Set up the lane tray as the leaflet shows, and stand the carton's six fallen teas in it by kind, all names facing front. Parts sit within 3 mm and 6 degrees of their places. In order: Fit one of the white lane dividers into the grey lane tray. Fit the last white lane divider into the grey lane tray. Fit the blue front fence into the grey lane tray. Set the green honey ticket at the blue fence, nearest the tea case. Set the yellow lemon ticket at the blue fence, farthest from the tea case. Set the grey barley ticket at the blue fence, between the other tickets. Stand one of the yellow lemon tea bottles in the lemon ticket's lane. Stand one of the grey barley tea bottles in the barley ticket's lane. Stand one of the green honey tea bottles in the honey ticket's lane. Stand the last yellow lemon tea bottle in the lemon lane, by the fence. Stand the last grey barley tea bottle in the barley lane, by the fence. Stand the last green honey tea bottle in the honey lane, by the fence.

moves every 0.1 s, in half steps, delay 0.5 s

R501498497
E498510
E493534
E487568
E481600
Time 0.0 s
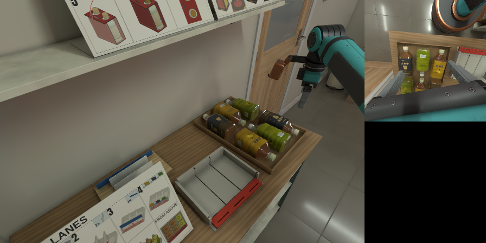C540 R614616413500600500449500414110

E477620
E477621
E480604
E487571
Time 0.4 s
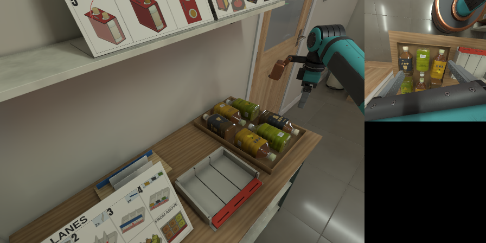C540 R614617413500600500449500414110

hold
hold
hold
hold
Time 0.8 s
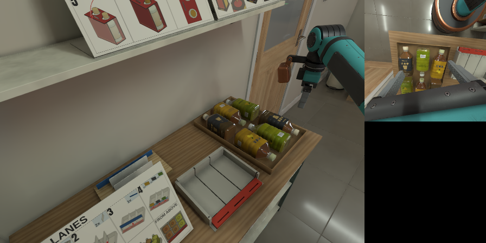C540 R614617413500600500449500414110

hold
hold
R490492487501502502500
R477486476503502505500
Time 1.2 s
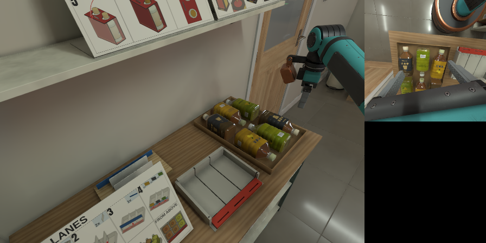C540 R614617413500600500449500414110

R450478455506506510500
R426472435511508514500
R402468415513510518500
R386468401515512521500
R378472395515512524500
R374474394517514525500
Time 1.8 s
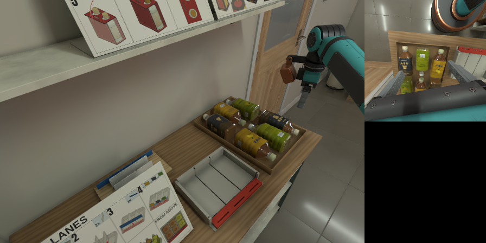C540 R611616412499600500449500414110

R374476393517514525500
R373476392518514524500
R374476393518514524500
R375476393517512525500
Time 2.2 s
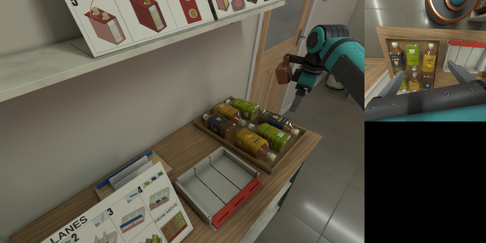C540 R596611399490599508444501417110

R378476396518512524500
R382476399518512524500
R390478405519512521500
R396478411518510519500
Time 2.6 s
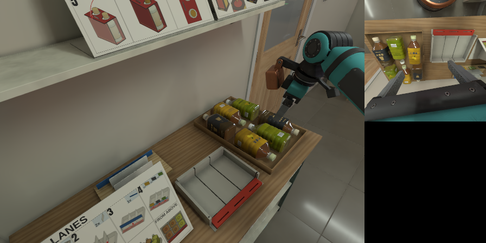C540 R575608382478596519437501422110

R401480417515510519500
R404480420515510518500
R412482424514508517500
R428484437512506514500
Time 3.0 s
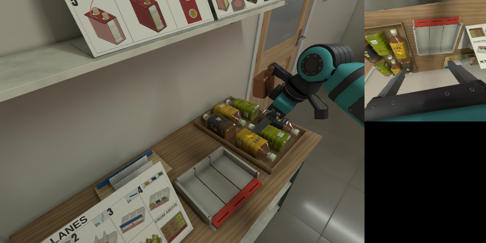C540 R555604365469590530432501427110

R447486454509504511500
R469492472
hold
hold
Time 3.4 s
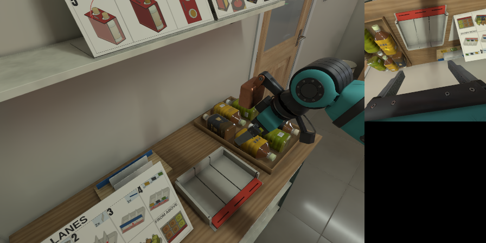C540 R539601352463584540427501432110

hold
hold
hold
hold
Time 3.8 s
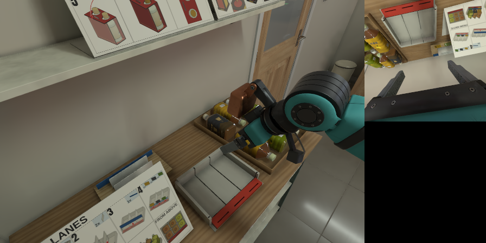C540 R530600345460580545425500434110

hold
R503496500
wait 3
R489506506500494500495
R474518517500486500460
R445538537500472500460
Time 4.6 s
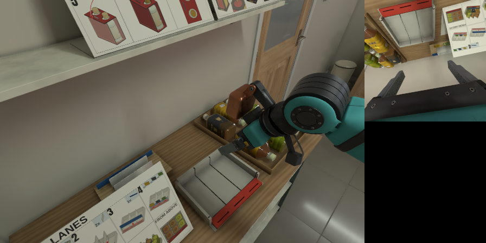C540 R530599345460579545425500433110

R420556553499460499460
R396570568499448499461
R383580578499440498500
R377584582500436500500
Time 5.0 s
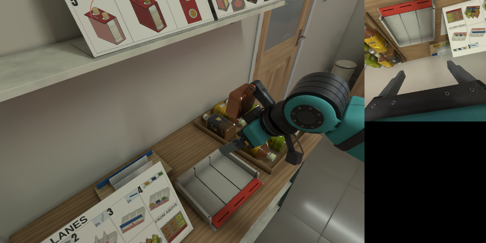C540 R529600345458580544427500431085

R376588581500434500500
R376588578500434500500
R375588570500434500500
R370586555500434500500
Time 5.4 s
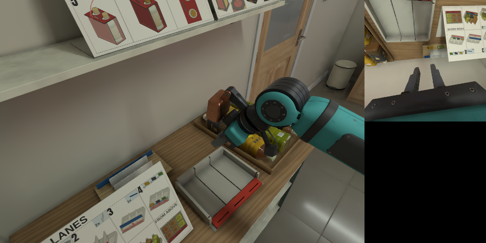C540 R514611355450581532447500415028

R363586538500434500500
R357586521500434500500
R354586508498434500500
R353588502498434500500
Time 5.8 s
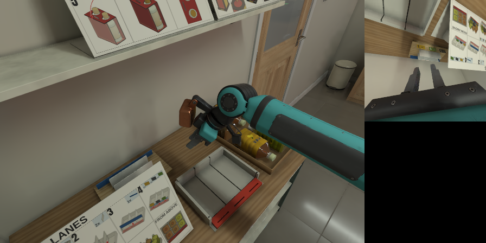C540 R490627370442581508486501401028

R352588498500434500500
R356588500500436500500
R365584498500440500500
R390578500500450500500
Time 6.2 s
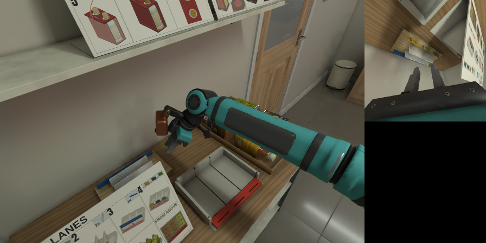C540 R470640374443582490519501402028

R417570498500462500500
R452554498500476500500
R477536497
R491518498
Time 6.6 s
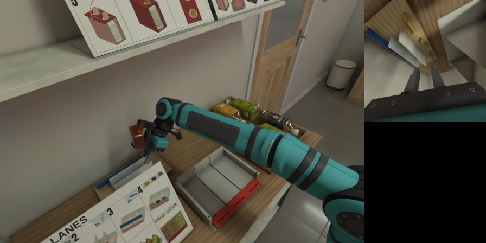C540 R447654374451582470552500415028

R499506499
hold
hold
hold
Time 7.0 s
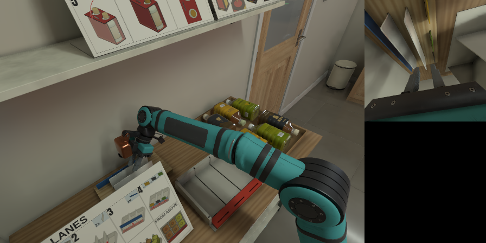C540 R436665374458582462567500425028

R500504500
R499512501
R496530502
R495546503
R496558502
R499562501
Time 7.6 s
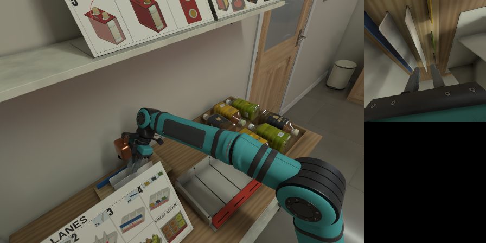C540 R435666374458582462567500426028

R500554500
R501540499
R500522500
R501508499
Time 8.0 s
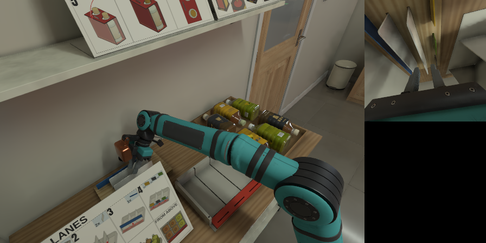C540 R434671375458582462567500426028

hold
R501498499500500500472
hold
hold
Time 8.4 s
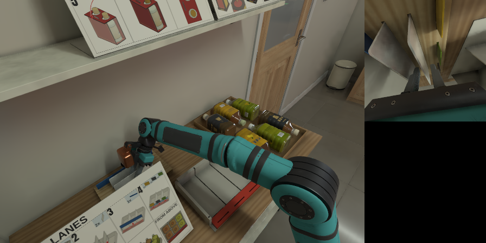C540 R434680375457582462567500426028

hold
hold
hold
R500490497
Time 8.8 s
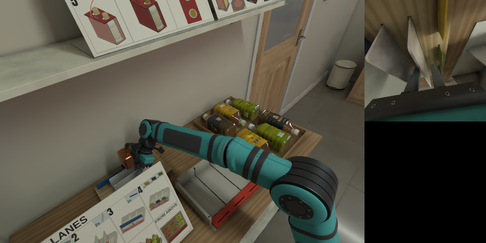C540 R434681375458582462567500426012

R500480497
R501456499
R504432498500502500500
R517410499500508500500
R537402498500518500500
R574416501502534501500
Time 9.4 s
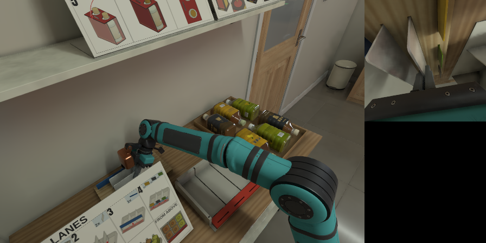C540 R434680375458582462567500426003

R607436503502550501500
R639462505502566501500
R658478507500574500500
R668488506500580500500
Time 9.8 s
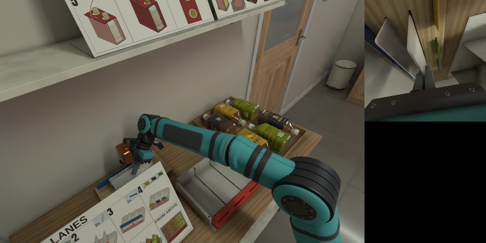C540 R435670375457582463565500424002

R674492505500582500500
R675492505502582499500
R677492505502582498500
R678492507502582498500
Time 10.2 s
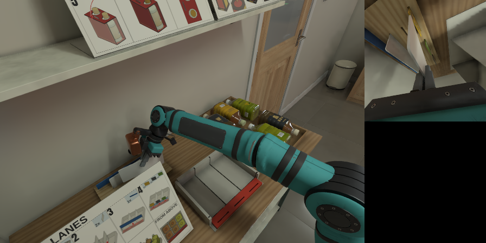C540 R452660376448582476541500409002

R679494507502582498500
R681494506502582498500
R679494507501582497500
R667500505502576499500
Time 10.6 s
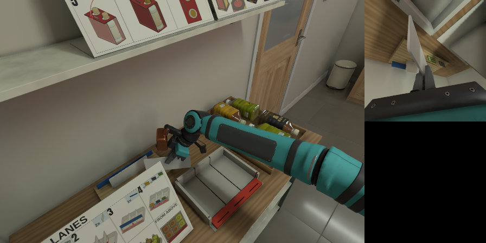C540 R480659377442582501497499400002

R648508504502566499500
R611520503502550499500
R572528502500532497500
R540528502500518497500
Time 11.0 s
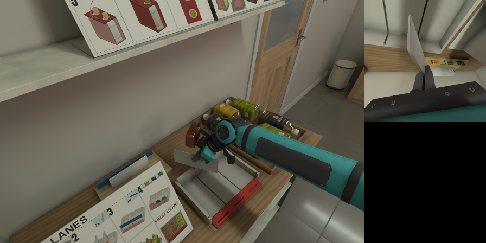C540 R509658378449582527453499412002

R517520502
R506510499
hold
R501500498
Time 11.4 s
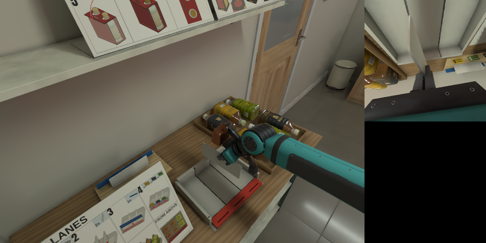C540 R531660379461581543426499433002

hold
hold
R500500500
R497502500
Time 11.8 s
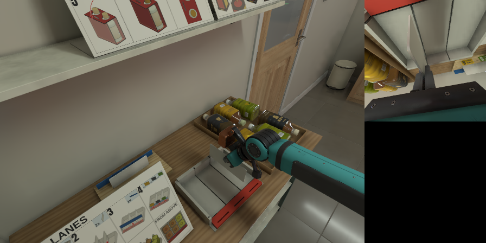C540 R534664380464582545422500437002

R497508500
R499510502
R500514500
R501518498
R501530498
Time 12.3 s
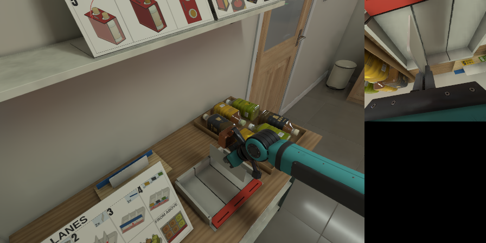C540 R534664380464582545422500437002

R501542498
R501550498
R501552498
R501544498
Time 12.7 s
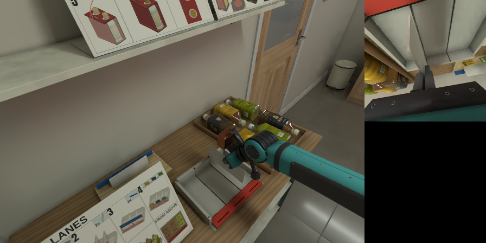C540 R534666380464582545422500437002

R502532501
R502524501
R502518501
R500516500
